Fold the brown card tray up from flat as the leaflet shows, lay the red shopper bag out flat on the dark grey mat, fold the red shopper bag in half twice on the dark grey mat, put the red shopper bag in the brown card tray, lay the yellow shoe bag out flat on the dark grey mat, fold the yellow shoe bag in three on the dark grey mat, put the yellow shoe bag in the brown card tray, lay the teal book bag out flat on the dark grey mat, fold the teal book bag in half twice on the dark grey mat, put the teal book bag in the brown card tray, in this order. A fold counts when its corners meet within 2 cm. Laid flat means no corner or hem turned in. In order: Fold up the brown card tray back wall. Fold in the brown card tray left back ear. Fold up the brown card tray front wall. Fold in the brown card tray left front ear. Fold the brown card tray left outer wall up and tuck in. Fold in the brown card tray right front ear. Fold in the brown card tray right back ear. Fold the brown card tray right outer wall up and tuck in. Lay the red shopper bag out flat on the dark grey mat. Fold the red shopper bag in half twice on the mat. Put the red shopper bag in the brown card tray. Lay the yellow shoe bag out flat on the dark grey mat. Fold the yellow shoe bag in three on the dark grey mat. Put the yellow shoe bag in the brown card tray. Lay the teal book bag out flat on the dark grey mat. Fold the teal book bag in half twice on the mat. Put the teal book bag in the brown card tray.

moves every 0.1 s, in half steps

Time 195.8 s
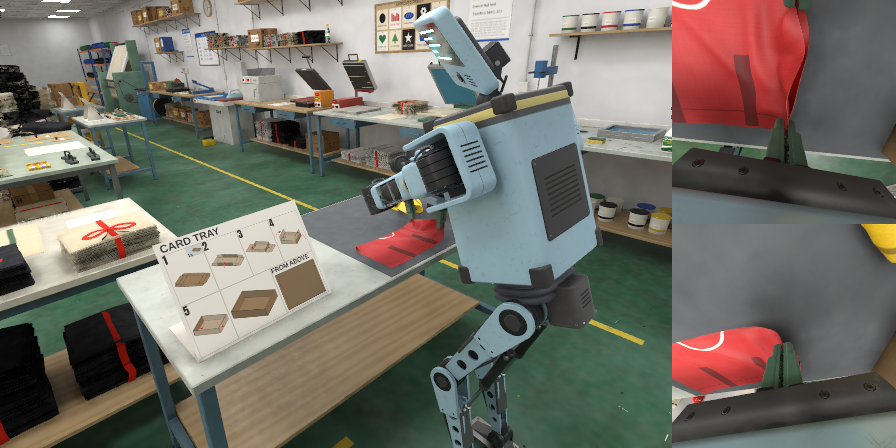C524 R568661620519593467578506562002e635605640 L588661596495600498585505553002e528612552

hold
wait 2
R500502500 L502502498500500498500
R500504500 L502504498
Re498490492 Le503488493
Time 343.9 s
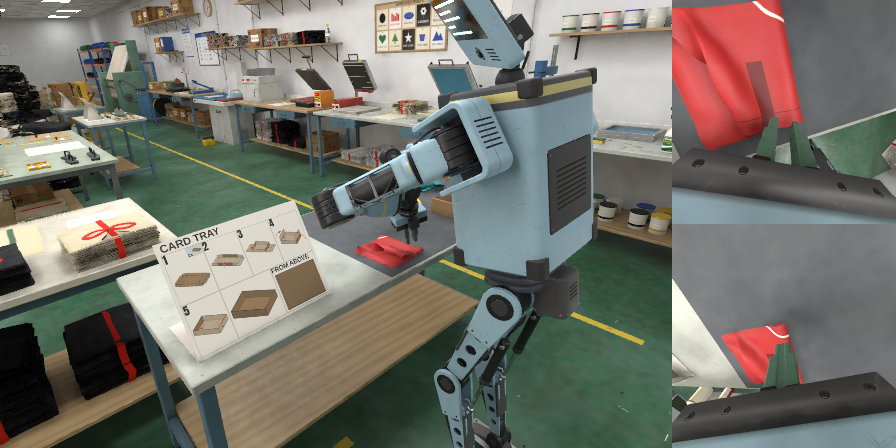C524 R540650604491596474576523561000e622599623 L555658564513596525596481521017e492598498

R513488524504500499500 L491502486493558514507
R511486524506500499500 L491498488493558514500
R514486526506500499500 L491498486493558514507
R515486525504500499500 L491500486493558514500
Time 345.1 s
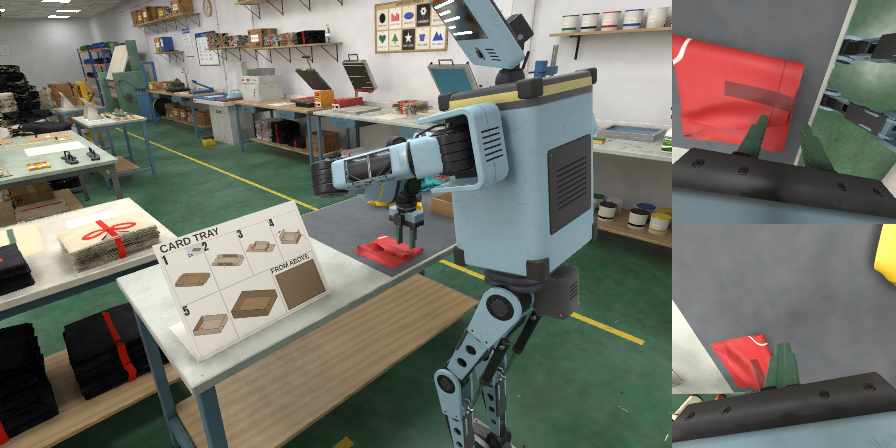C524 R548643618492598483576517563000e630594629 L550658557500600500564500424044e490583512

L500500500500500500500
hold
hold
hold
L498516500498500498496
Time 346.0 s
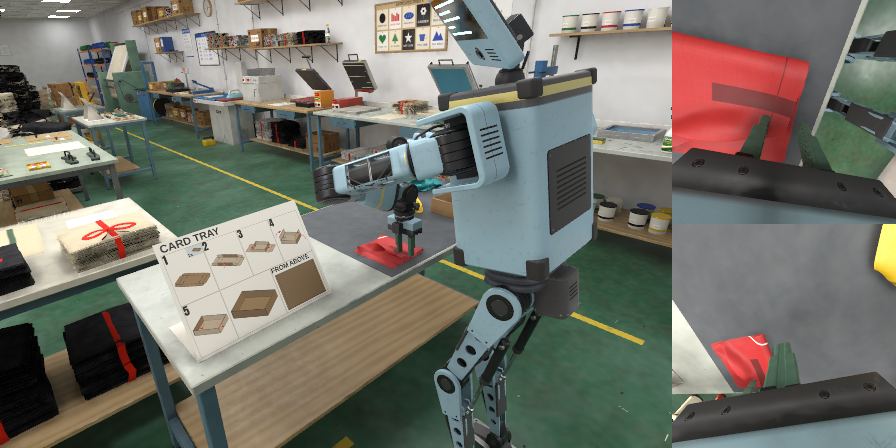C524 R548643618492598483576517563000e630594629 L549666557503600497564496424040e492587511

L502522500
L500510500
hold
L500500500
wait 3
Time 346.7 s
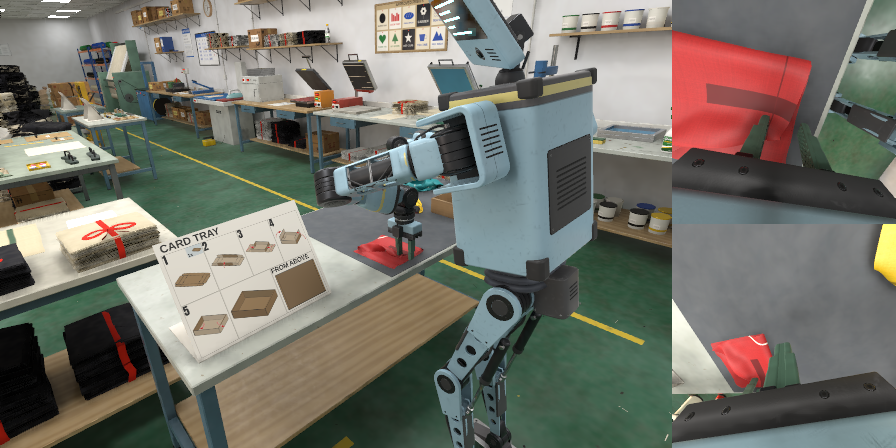C524 R548643618492598483576517563000e630594629 L550668557502600497564496424040e492589511

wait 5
L498498502500500500495
L495498505500500500487
L493498508
L493500508500500500491
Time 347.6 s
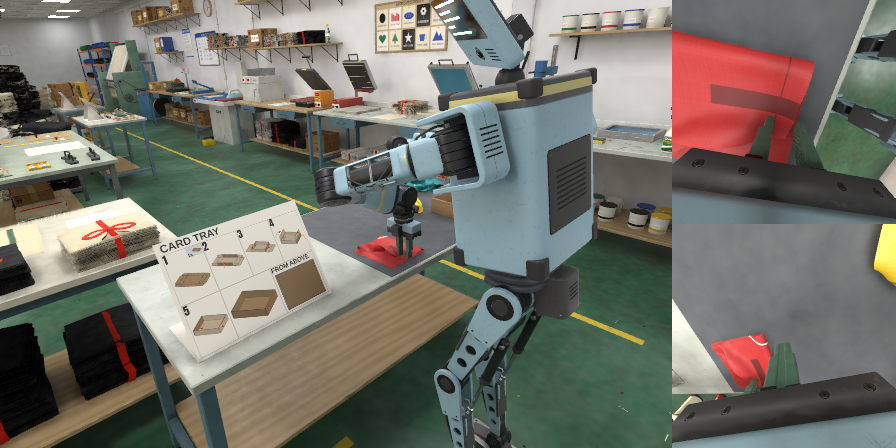C524 R548643618492598483576517563000e630594629 L549668558502600497564496424027e492588511

L494500509
L494500509500500500491
L493500508500500500491
L493502508500500500495
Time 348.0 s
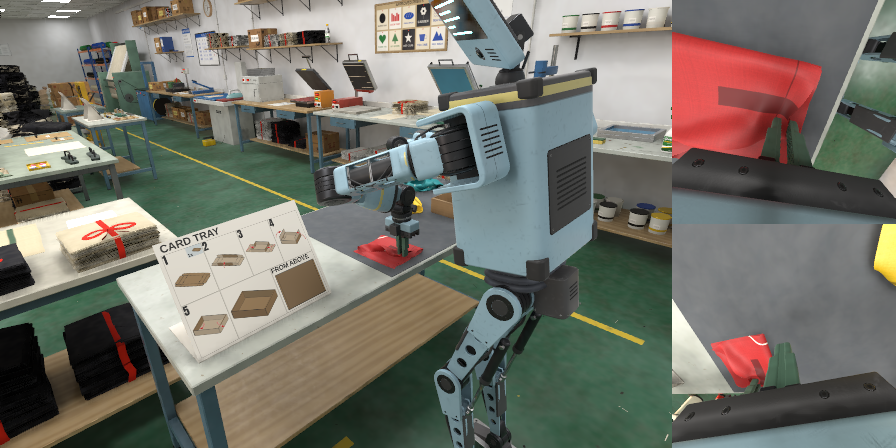C524 R548643618492598483576517563000e630594629 L547668560503600497564496424010e492588512

L493502506500500500495
L495502505
L496500503
L498496502
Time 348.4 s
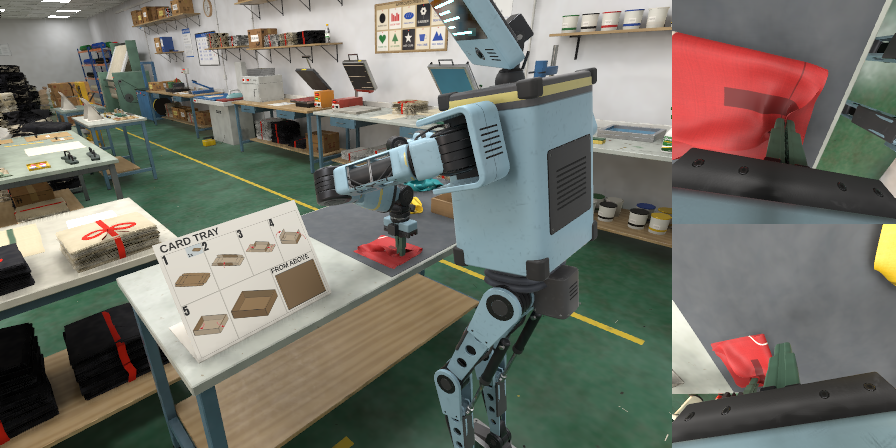C524 R548643618492598483576517563000e630594629 L546668561503600497564496424002e492588512

L500480500
L500466500
L500474500
hold
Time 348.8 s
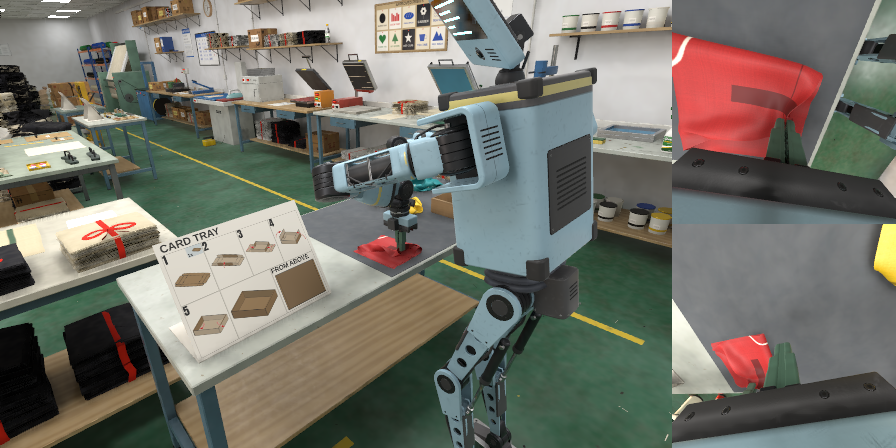C524 R548642618492598483576517563000e630594629 L546663561503600497564496423002e491585512

hold
hold
L502492502494500509500
L507484505488500519500e522484555
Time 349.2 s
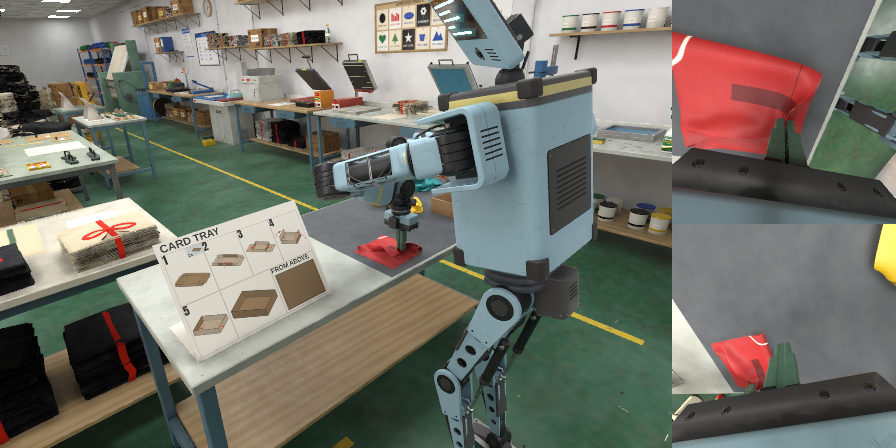C524 R548643617492598483576517563000e630594629 L547662561498600494565497424002e492585514

L510480508484502524500
L508482507484502524500
L507480505484500524500
L507480505484500524500
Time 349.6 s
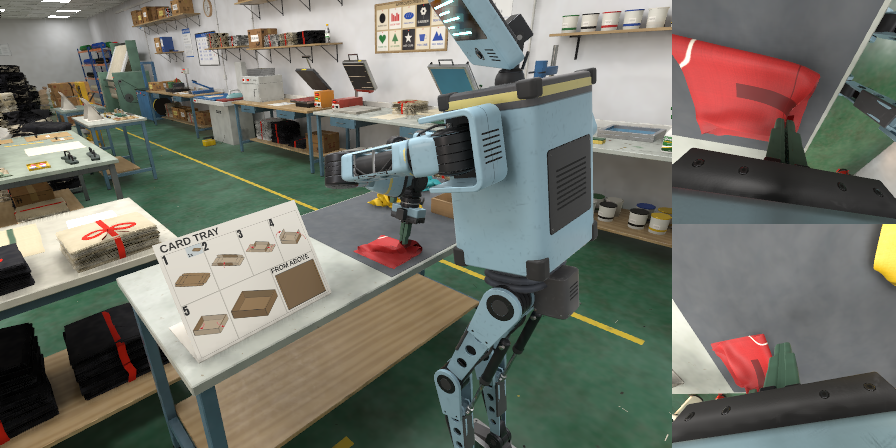C524 R548642618492598483576517563000e630594630 L548657562480597483565500424002e499582527

L510482508483500524500
L512484510481500524500
L514484509481500524500
L514484509480500523500e557482556
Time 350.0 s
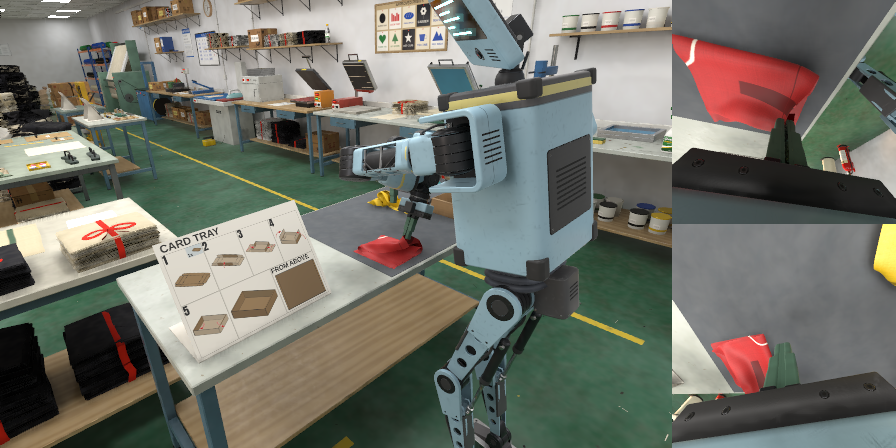C524 R548643618492598483576517563000e630594630 L551654564463588470565501424002e510581539

L512482510480500523500e563470556
L510482510482500522500e561470549
L508490507488500513500e539482529
hold
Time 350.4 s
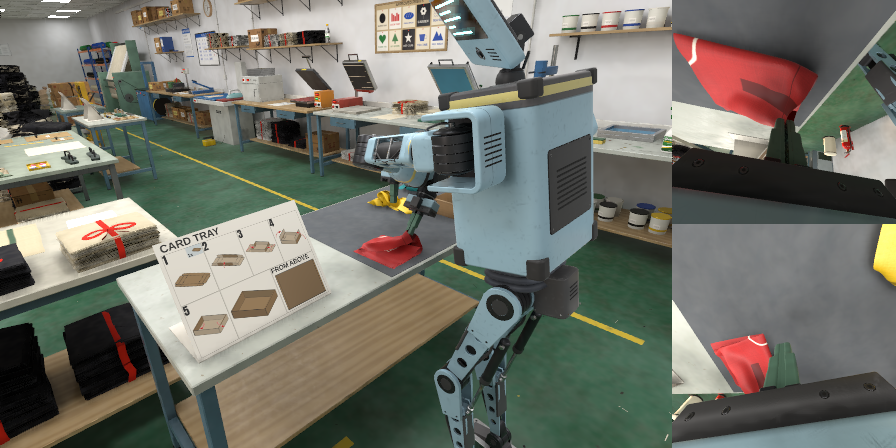C524 R548643618492598483576517563000e630594629 L553651566453579461565500424002e521575548

hold
hold
hold
hold
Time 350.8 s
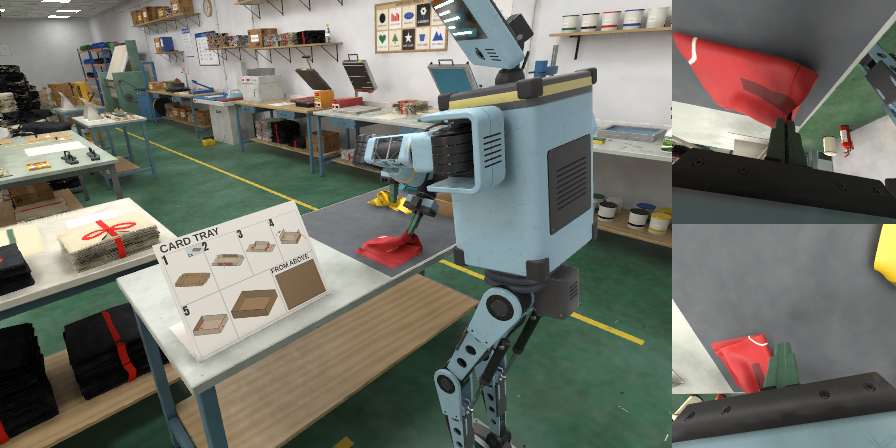C524 R548643617492598483576517563000e630594629 L553651566453579460565500424002e521575548

hold
L500500500
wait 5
R499498515 L498504498502500500500
R498496531 L498510498504500497500
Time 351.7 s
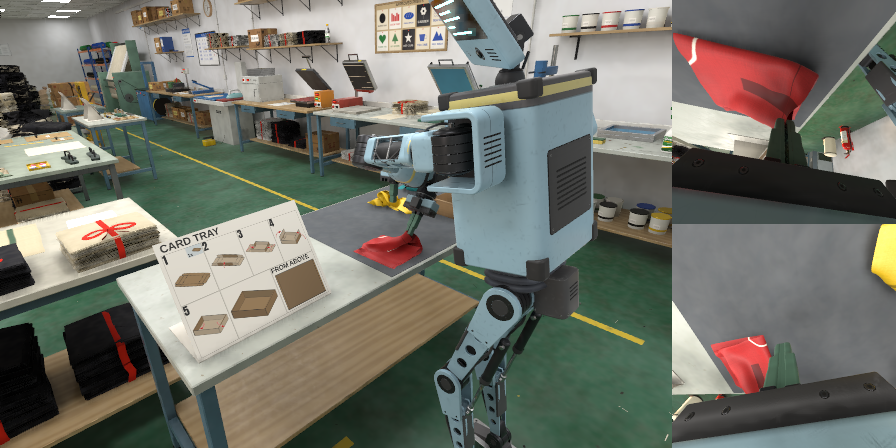C524 R548642620492598483576517563000e630593630 L553651566453580461565501424002e521575548

R498494537 L495512497505500495500
R499494537 L495512497505500493500
R499494535 L496510499505500495500
R499494537 L496510499505500495500
